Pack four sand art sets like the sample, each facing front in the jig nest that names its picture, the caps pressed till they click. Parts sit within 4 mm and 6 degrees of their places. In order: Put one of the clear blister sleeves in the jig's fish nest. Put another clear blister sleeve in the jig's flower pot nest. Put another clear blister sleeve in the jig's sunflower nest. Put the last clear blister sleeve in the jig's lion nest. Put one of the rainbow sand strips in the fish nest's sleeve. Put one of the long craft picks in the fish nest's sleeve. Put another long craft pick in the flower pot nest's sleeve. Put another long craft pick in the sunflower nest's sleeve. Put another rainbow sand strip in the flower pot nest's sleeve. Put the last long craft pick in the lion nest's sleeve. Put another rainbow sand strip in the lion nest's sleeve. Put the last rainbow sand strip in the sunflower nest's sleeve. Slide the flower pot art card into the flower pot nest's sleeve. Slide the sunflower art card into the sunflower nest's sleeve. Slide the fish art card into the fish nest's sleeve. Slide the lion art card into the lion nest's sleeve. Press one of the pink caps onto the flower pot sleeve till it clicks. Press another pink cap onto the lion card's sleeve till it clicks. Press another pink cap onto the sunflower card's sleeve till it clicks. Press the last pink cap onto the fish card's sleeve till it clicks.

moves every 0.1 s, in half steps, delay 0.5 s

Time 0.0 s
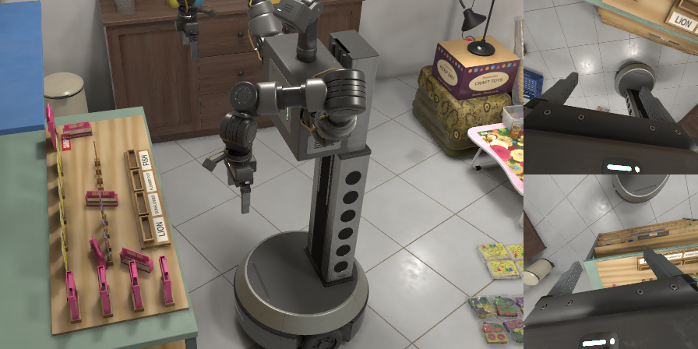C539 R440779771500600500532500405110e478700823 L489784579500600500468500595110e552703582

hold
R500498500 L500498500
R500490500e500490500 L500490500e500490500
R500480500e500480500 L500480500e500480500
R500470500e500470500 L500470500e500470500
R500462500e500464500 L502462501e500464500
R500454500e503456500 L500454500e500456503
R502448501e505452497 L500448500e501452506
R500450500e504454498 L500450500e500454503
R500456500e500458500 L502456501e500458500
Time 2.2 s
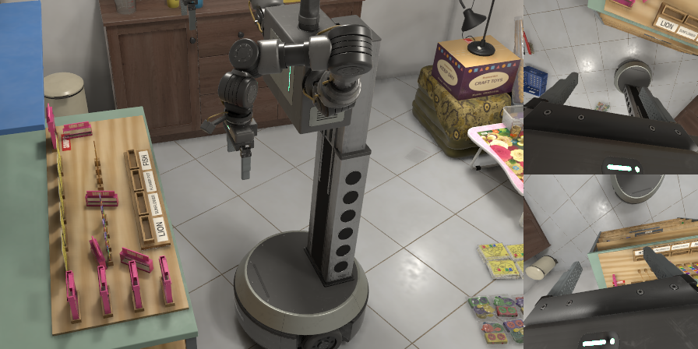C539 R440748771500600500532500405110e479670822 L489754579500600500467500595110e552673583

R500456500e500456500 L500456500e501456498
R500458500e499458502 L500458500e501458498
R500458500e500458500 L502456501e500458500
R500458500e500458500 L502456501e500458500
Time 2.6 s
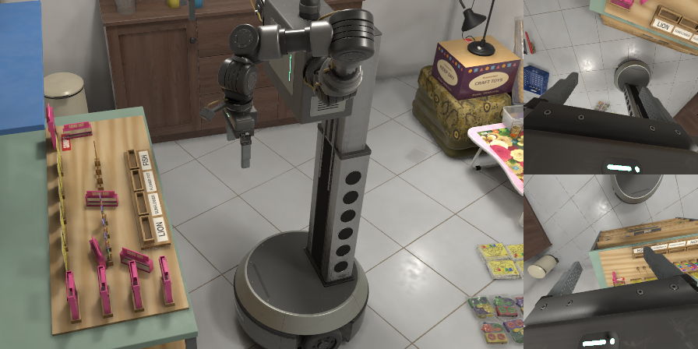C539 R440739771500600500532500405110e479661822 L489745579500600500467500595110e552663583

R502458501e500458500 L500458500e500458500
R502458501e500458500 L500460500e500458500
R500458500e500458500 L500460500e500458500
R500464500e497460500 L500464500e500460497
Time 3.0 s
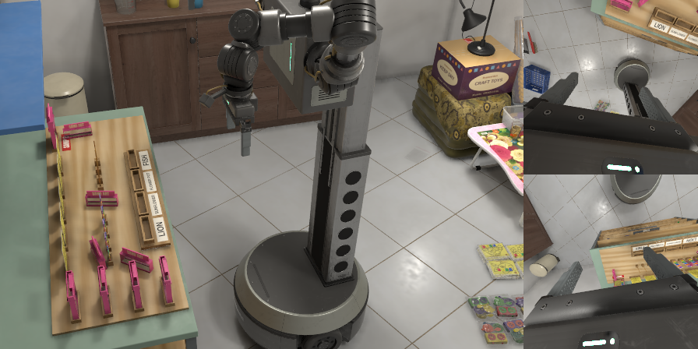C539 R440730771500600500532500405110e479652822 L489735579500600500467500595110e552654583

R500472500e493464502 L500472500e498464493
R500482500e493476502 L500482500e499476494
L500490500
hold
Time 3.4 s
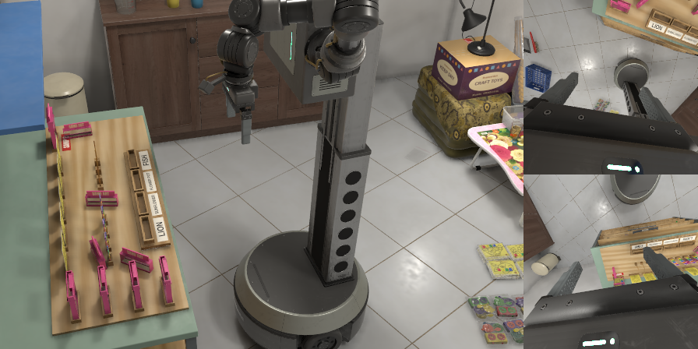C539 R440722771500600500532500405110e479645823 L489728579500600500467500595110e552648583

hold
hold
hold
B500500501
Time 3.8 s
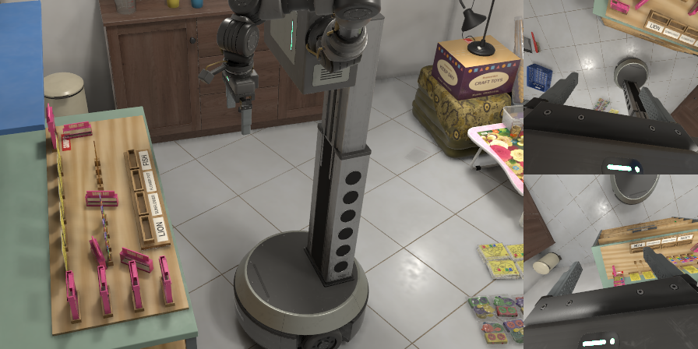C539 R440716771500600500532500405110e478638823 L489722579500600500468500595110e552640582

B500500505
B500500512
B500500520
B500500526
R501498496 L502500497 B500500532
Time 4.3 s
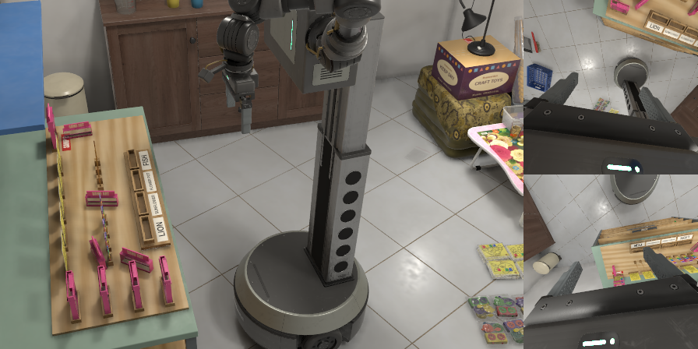C539 R440716771500600500532500405110e478638823 L489721579500600500467500595110e552640582

B500500538
B500500545
L503500500 B500500550
B500500555
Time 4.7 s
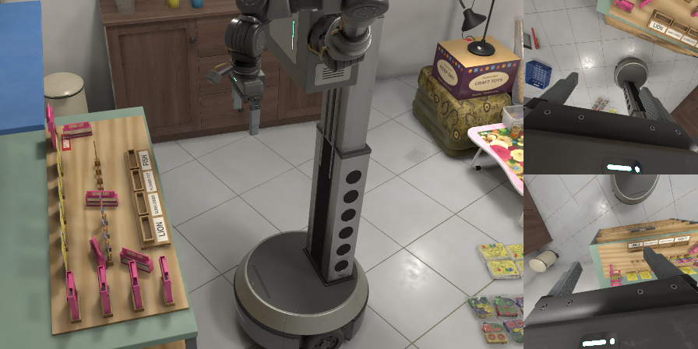C539 R437716765500600500537500407110e472638819 L496721576500600500462500593110e559640582

B501500560
B501500566
L501500498 B500500570
R500500497 B500500573
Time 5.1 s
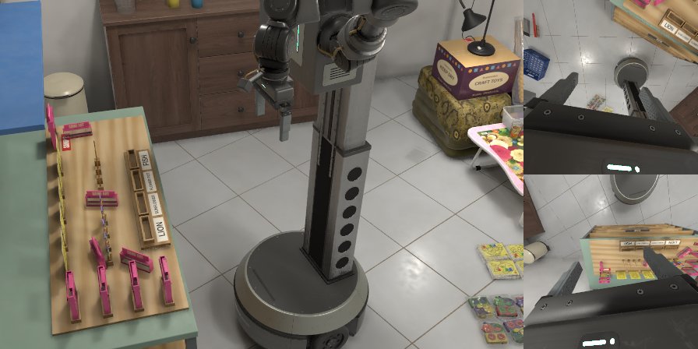C539 R431716750500600500549500413110e459638808 L515721570500600500451500587110e576640585

B500500577
B500500579
B500500581
B500500582
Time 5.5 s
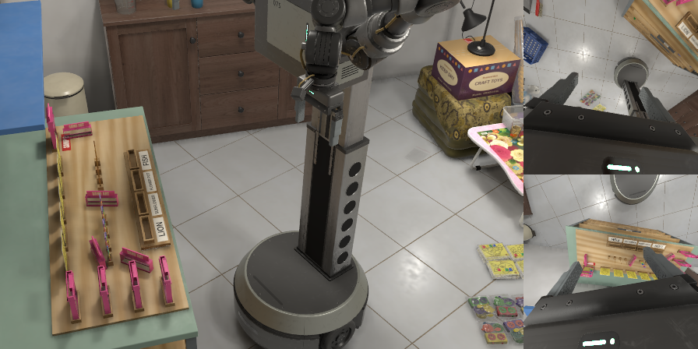C539 R427716726500600500565500424110e443638789 L543721566500600500435500576110e601641592

B500500585
B501500587
B501500586
B500500585
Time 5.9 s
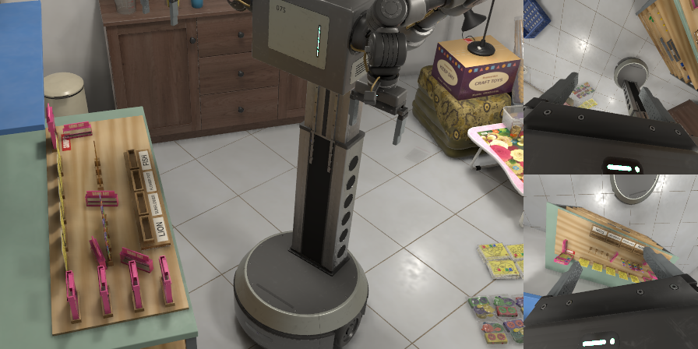C539 R427716700500600500579500439110e432638768 L574721568500600500421500561110e622641603

B500500584
B500500584
L500498503 B500500582
B500500577
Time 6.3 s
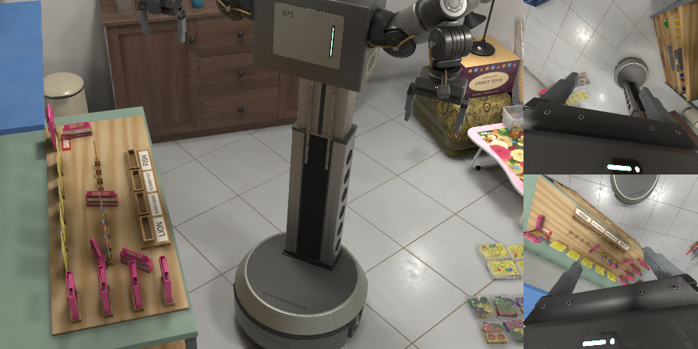C539 R436716666500600500593500464110e421638728 L614721580500600500407500536110e653641630

B501500576
B501500572
B500500569
B500500563
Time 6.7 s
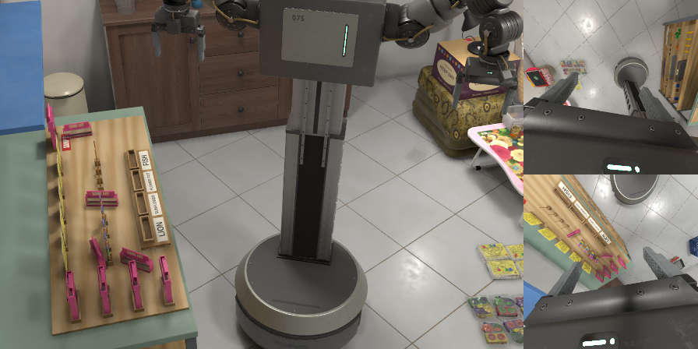C539 R449716642500600500599500485110e420638704 L642721598500600500401500515110e667641652

B500500559
B500500553
B500500549
R497500500 L497500498 B500500543
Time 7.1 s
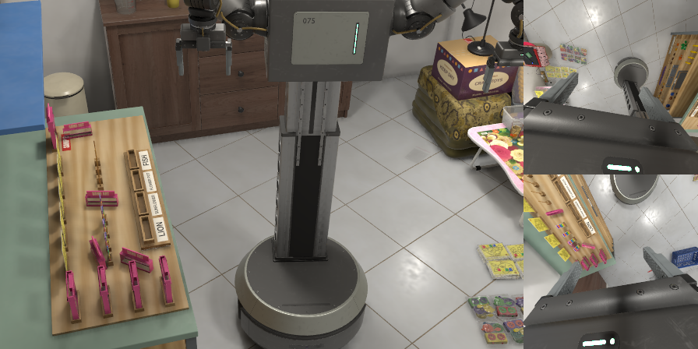C539 R470716619500600500600500510110e428638668 L668721623500600500400500490110e680641686

B500500536
B500500530
R499500502 B500500523
B500500517
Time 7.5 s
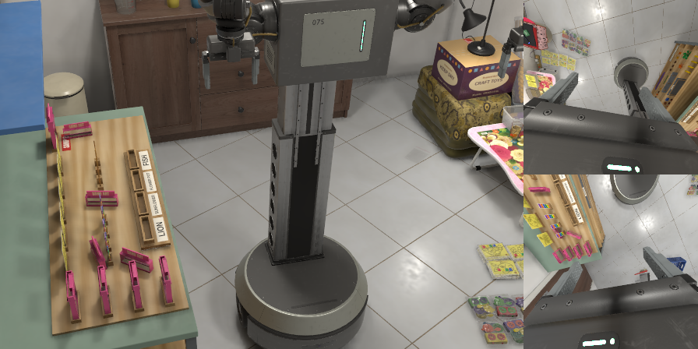C539 R487716608500600500597500526110e438638649 L682721645500600500404500474110e683641708

R496500502 L498498499 B500500511
B501500503
B505500494
B511500484
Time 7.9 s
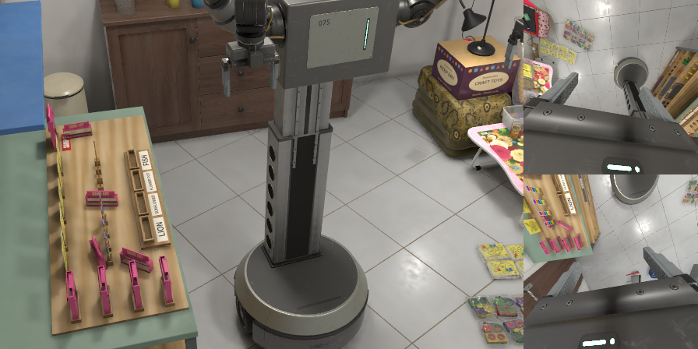C539 R497716602500600500594500535110e444638639 L687721657500600500406500465110e683641720

B518499473
L500502490 B525499462
R499502492 B532499454
L497502490 B537498446
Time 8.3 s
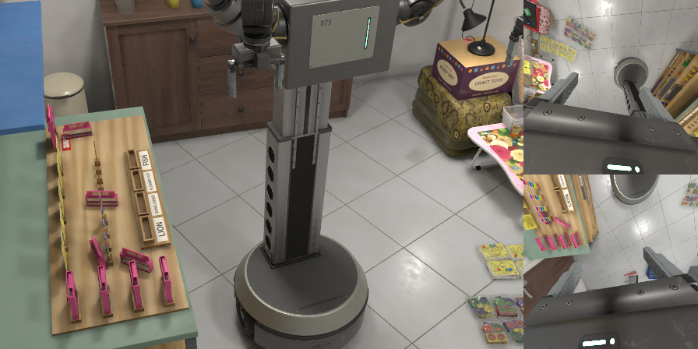C539 R498716602500600500593500536110e445638637 L688721658500600500407500464110e683640721

B542497437
L497500498 B547497431
R496502499 B550497429
B552496424
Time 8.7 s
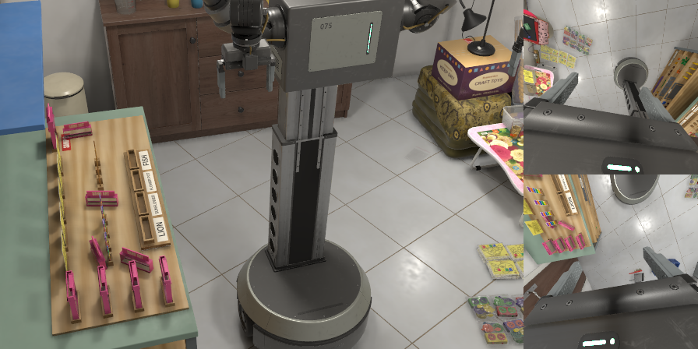C539 R490716598500600500596500526110e441638639 L685721634500600499404500474110e686640697

B554496421
B555496422
B554496422
R496500502 L496498502 B552496423
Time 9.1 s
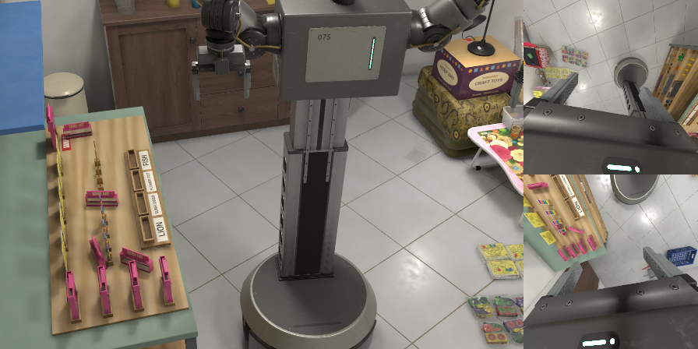C539 R476716594500600500600500509110e435638642 L674721595500600500400500491110e686640663

B549496428
B546497434
B543497439
B537497446
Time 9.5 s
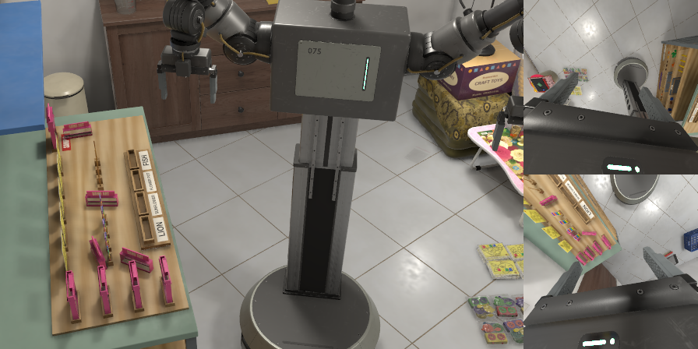C539 R453716592500600500598500482110e426638651 L644722540500600500402500518110e672640597

B531498455
R503498502 L503498505 B525498467
B518499476
B510499486
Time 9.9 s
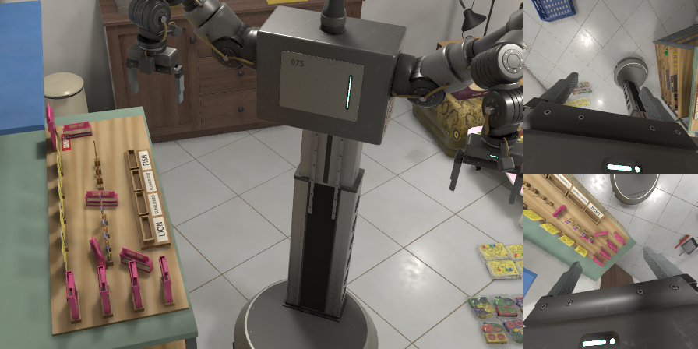C539 R435716595500600500593500462110e421638658 L611721505500600500407500538110e651640555

R506498505 L509498505
hold
L505500504
L500500503
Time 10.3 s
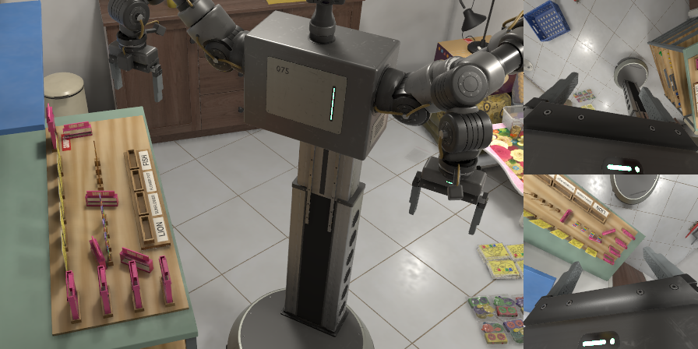C539 R425716597501600500588500452110e419638662 L590721489500600500412500548110e636640534

hold
hold
hold
hold
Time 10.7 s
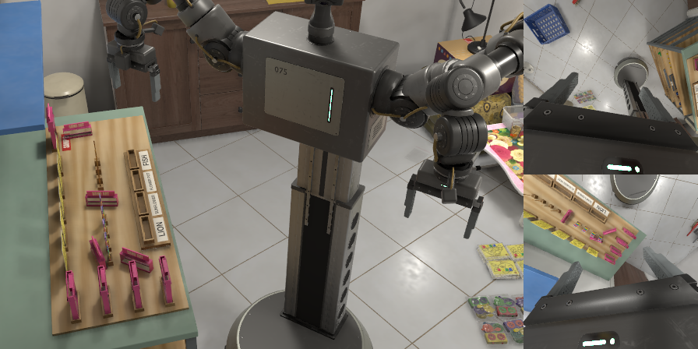C539 R426716598500600500587500452110e419638662 L590721489500600500412500548110e635640533

hold
hold
R497500500
R490502503498502499500
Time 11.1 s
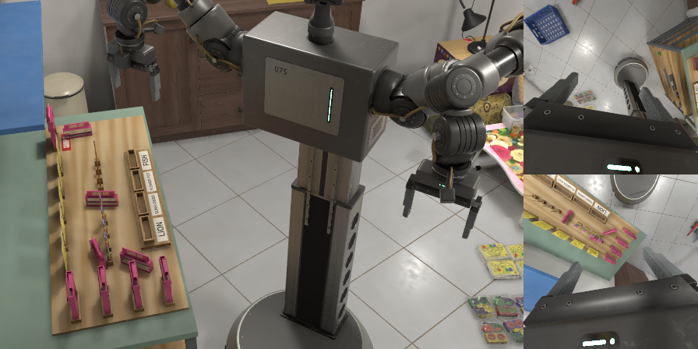C539 R425716598500600500587500451110e419638663 L589721488500600500413500549110e635640533

R482504506494506498500
R475506509492508497500e489518530
R469510514491510495500e489522537
R464514517488512496500e484530543
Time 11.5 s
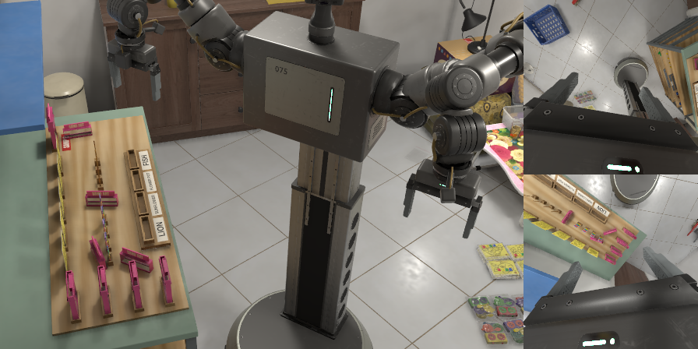C539 R425716599500600500587500451110e419638663 L590721489500600500413500549110e635640533

R458520518485514493500e479540552
R454526520485514490500e475548554
R450534522485516490500e474558556
R450544522485516490500e472566555
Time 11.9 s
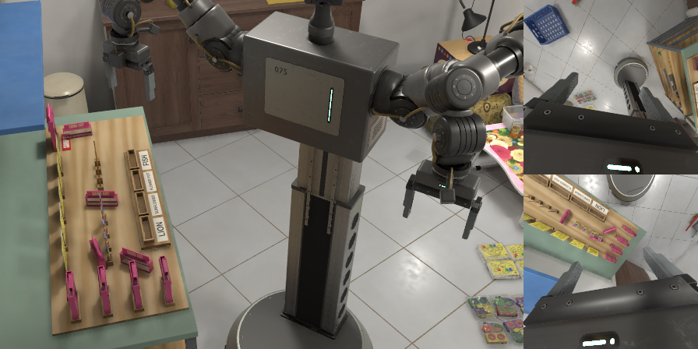C539 R421717600502600496585496448110e417640666 L589721488500600500413500549110e635641533

R453556521484516488500e470578555
R458566518483514486500e469586549
R466576511484512485500e467596542
R473588505485510483500e465606531
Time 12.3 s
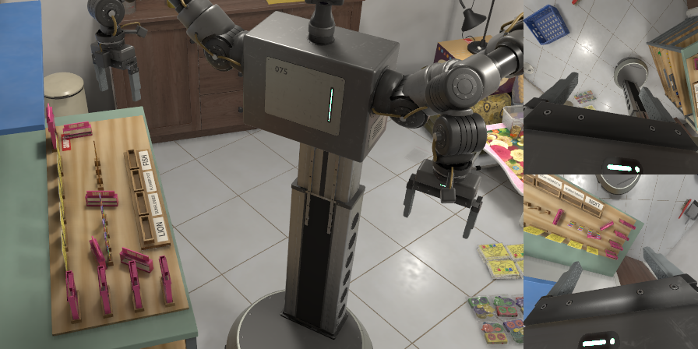C539 R412721604507599485579485440110e413648677 L590721488500600500413500549110e635640533

R484600495488508483500e464612520
R497608485490504484500e465616503
R512614471492498484500e461622488
R526616460492494484500e464620474
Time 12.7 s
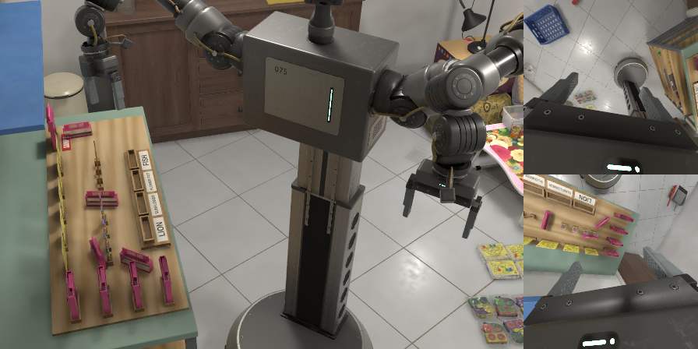C539 R402736608516594471569468435110e405670690 L590721489500600500413500549110e635640533

R541614451496490486500
R554612441496484489500e469610440
R565608437499480492500e474598426
R574598431500476497500e476586407
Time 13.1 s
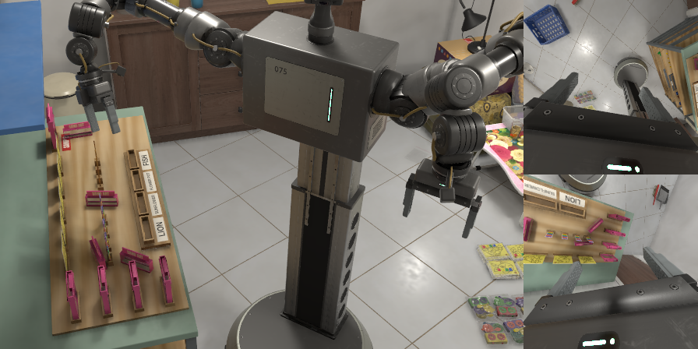C539 R401758605527589463562455436110e397694691 L589721489500600500413500549110e635640533

R582590432502470501500e481576398
R585582437502466504500e487564390
R581574442502466507500e492546387
R578568447504462511500e495532379
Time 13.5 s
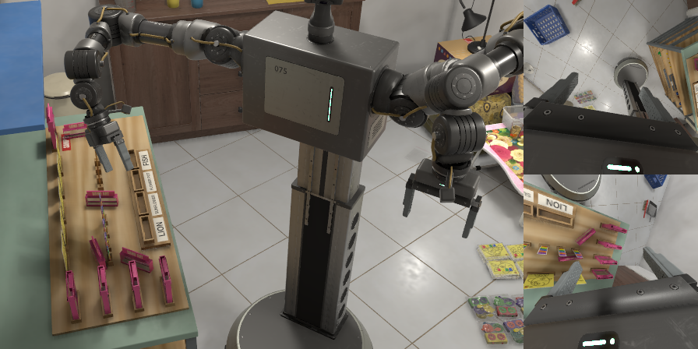C539 R411782593539585464564447445110e391717679 L589721489500600500413500549110e635640533

R567558453503462515500e501518379
R556550460504460521500e506506382
R546544467501462524500e512496387
R532538472503462525500e514488394
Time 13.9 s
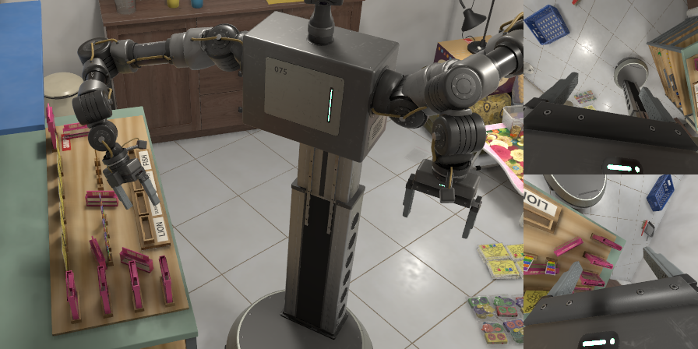C539 R429800580544586475576449460110e388731656 L589721488500600500413500549110e635640533

R520532478502464527500e518478400
R508526481502466527500e520474409
R499520482502470527500e521470418
R491516483500472526500e522468426
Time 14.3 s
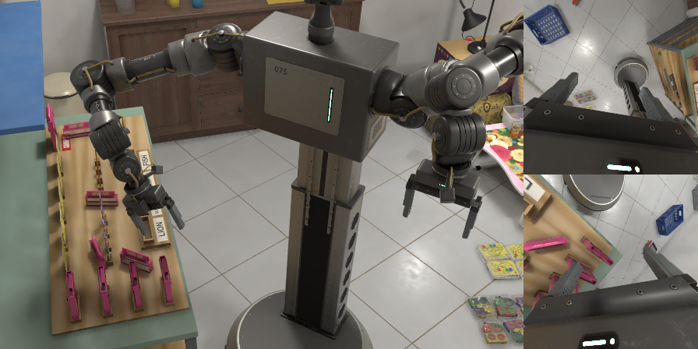C539 R441811571537592489591461483110e389733632 L590721488500600500413500549110e635640533

R487510485500476523500e522468436
R484506488501478521500e521474448
R483504489501482518500e518478458
R485502490500486516500e516484467
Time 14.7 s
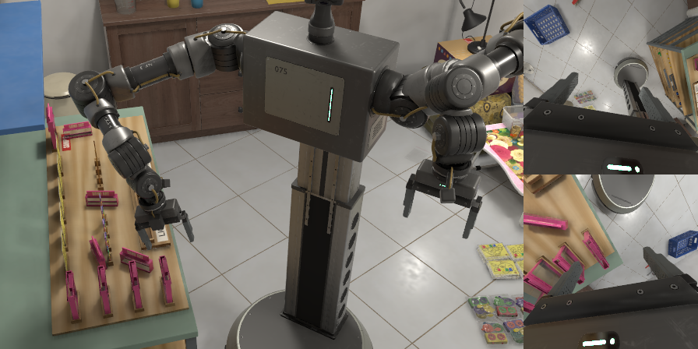C539 R443817567523597497597477504110e392730617 L590721488500600500413500549110e635640533

R488500493500490513500e511486476
R492500497499494507500e505488487
Re502492494
hold
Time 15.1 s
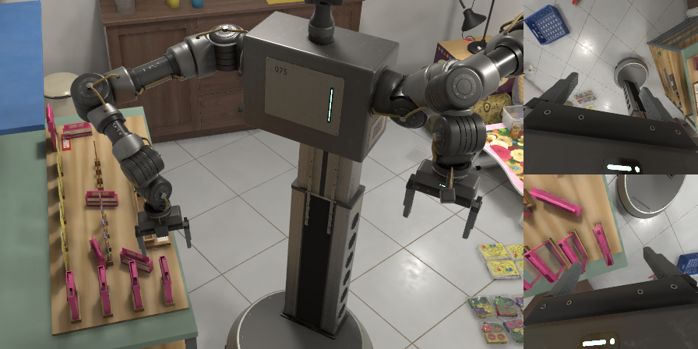C539 R440819564508600500598493521110e396724603 L590721488500600500413500549110e635640533

hold
hold
hold
R500508500500500500476
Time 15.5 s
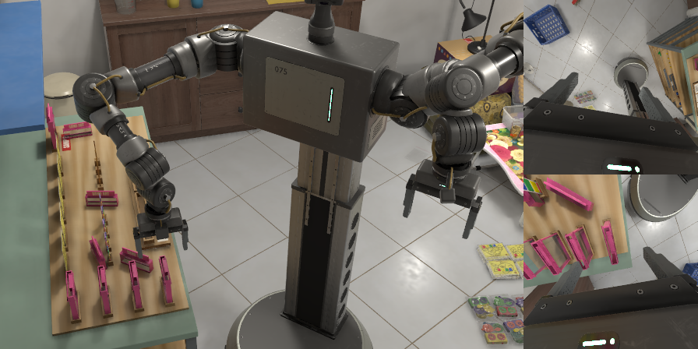C539 R438819562500600500596500527110e399721598 L590722488500600500413500549110e635640533

R500518500500500500460
R500530500500500500460
R500538500500500500460
R500542500500500500460
R500540500500500500469
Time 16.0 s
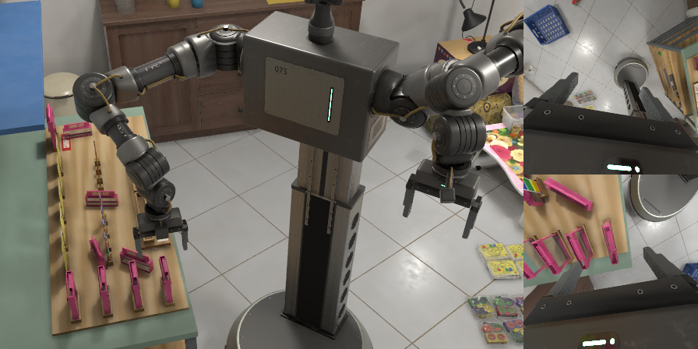C539 R438819562500600500596500527110e399721598 L590721488500600500413500549110e635640533

R500532500
R500522500
R500512500
hold
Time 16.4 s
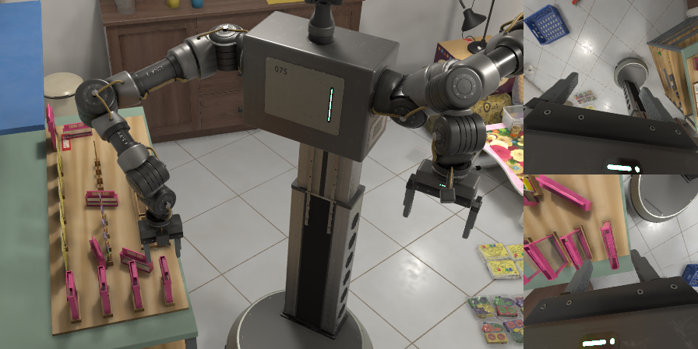C539 R438827562500600500596500527054e400726597 L590721488500600500413500549110e635640533

hold
hold
hold
hold
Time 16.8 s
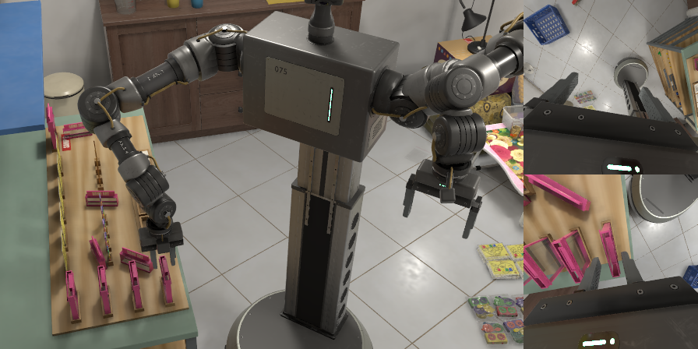C539 R438832562500600500596500527038e401729597 L590721488500600500413500549110e635640533

hold
R501512498
R501524498
R503532500
R500530500
R500528500
R500522500
R500512500
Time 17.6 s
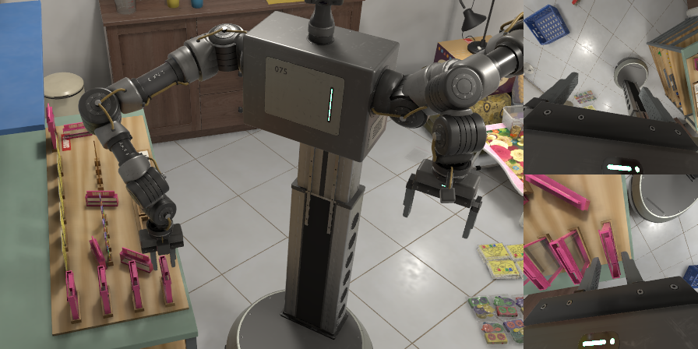C539 R438835562500600500596500527038e401731597 L590721488500600500413500549110e635640533

hold
hold
R502500501499500502462
hold
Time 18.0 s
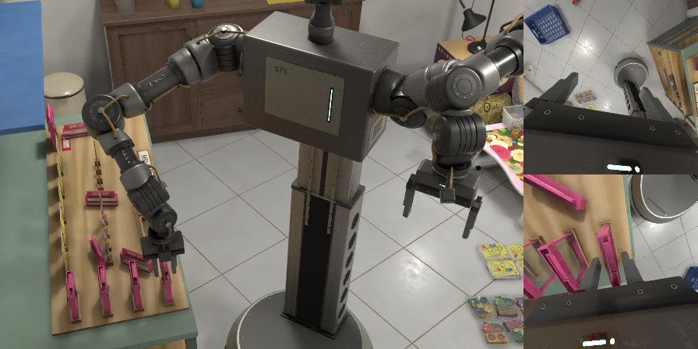C539 R438840562500600500596500527038e403735597 L590721488500600500413500549110e635640533

hold
hold
R499498502
R499488502
R499474502
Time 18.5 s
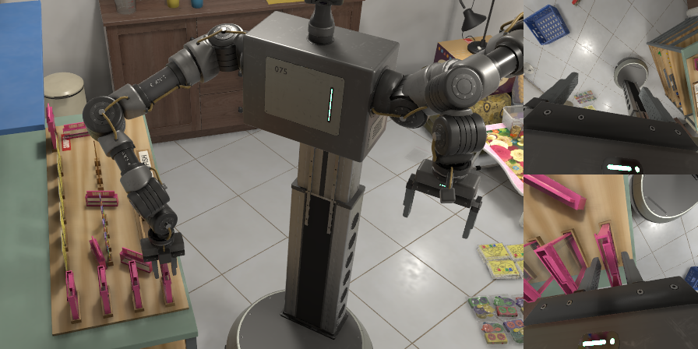C539 R439841562500600500596500527030e403736597 L590721488500600500413500549110e635640533

R495466513
R489462530e480470520
R485460549e471464533
R478460567e464468553
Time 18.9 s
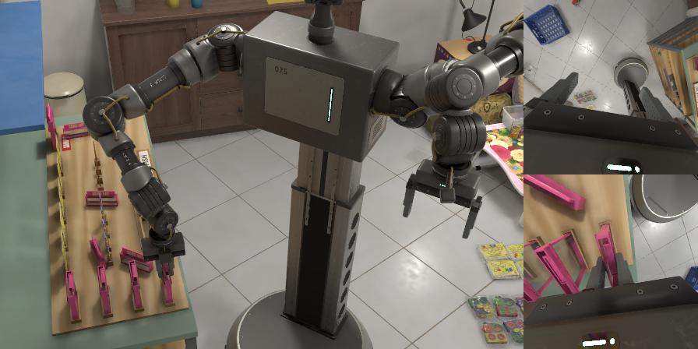C539 R439841562500600500596500527020e403735597 L590721488500600500413500549110e635640533

R473468586
R467478601
R467486607
R466492608
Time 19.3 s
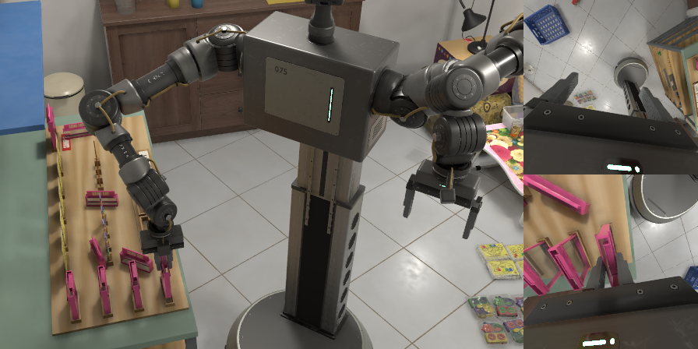C539 R437833566499600499596501527020e398729601 L590721488500600500413500549110e635640533

R467494607
R466496608
R466498608e490480619
R466500608e498478626
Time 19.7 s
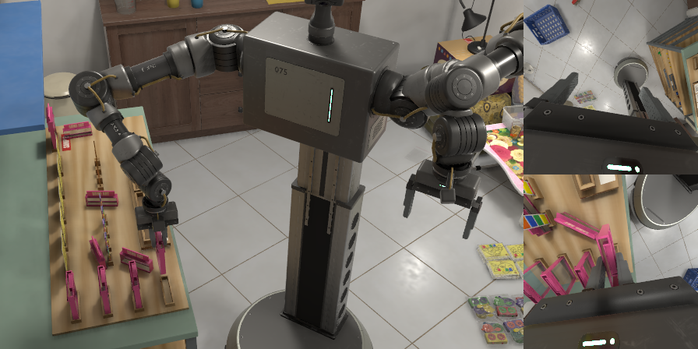C539 R431827584499600499596501527020e390726620 L590721488500600500413500549110e635641533

R464502607e509482634
R466502608
R466502611
R467502607502500501500
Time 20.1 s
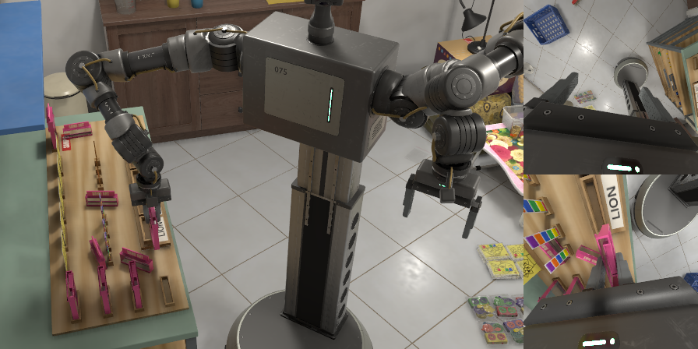C539 R424826607500600500596500527020e385723645 L590721488500600500413500549110e635641533

R466502608
R466500605
R464500607500502500500
R465502610
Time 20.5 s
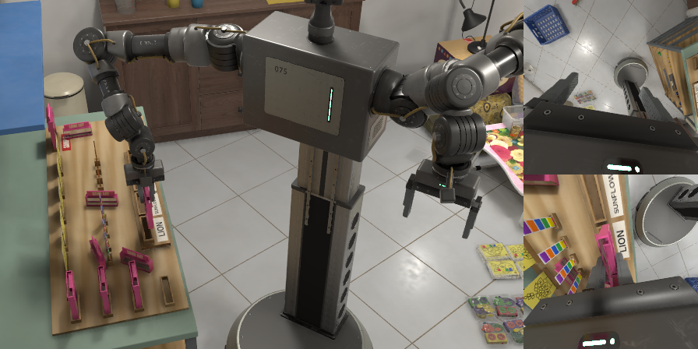C539 R417827629500600499596500527020e389719673 L589721488500600500413500549110e635640533

R466502608
R466502608
R466500608
R466502605
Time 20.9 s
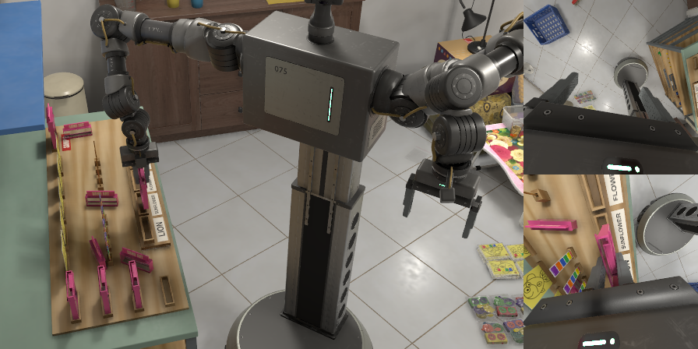C539 R410827652500600500596500527020e399712696 L590721488500600500413500549110e635640533

R466502608
R467504607
R471504592e521490519
R475504577e518498516
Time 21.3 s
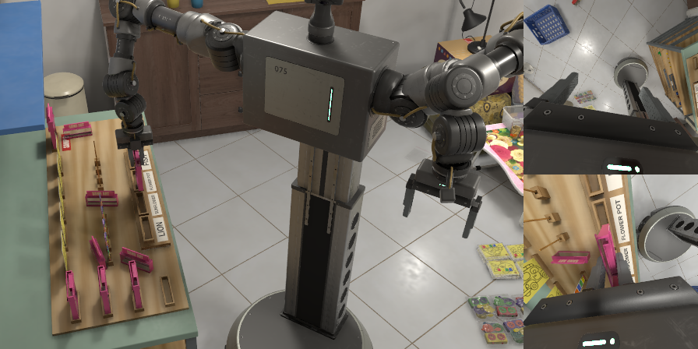C539 R402828675500600500596500526020e409705710 L590721489500600500413500549110e635640533

R483502558
R486502540
R493500522
hold
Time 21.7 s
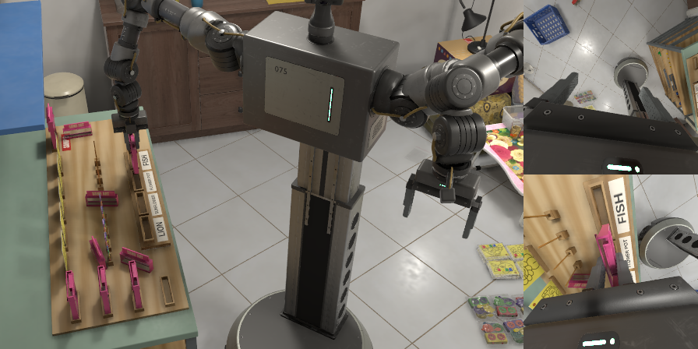C539 R395828697500600500596500526020e414701715 L590721488500600500413500549110e635640533

hold
hold
hold
hold
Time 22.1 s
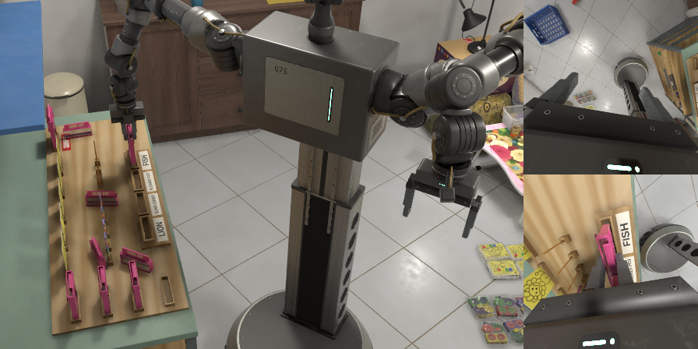C539 R392829708500600500596500526020e416702717 L590721489500600500413500549110e635640533

hold
R500500500
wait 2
R501502498501498498500
R500506497500498497500
R500510497
R501512498
R500516500
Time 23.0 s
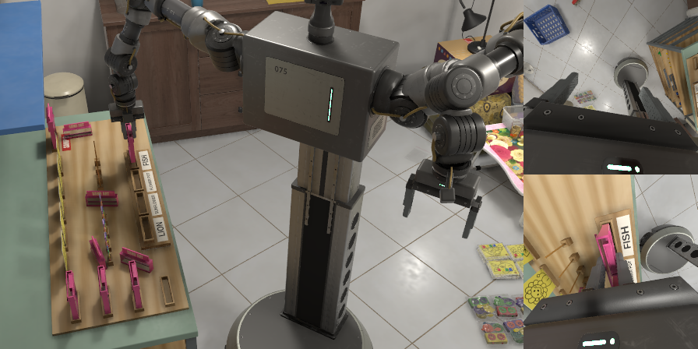C539 R392829708500600500596500526020e416702717 L590721488500600500413500549110e635640533

R499520502
R500508500
R500494500
R502502501
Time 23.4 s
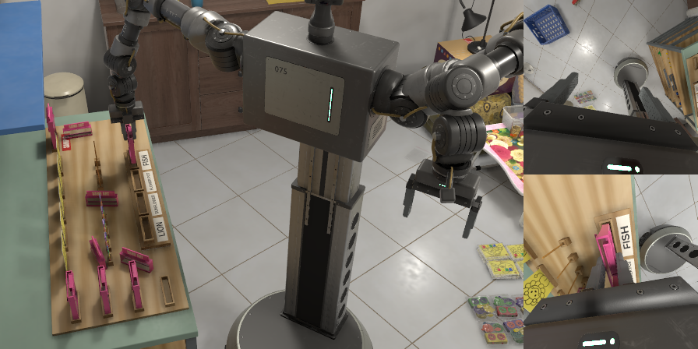C539 R392830707501600500596499527020e414703715 L590721488500600500413500549110e635640533

R501518498
R500524500
R499518502
R500510500
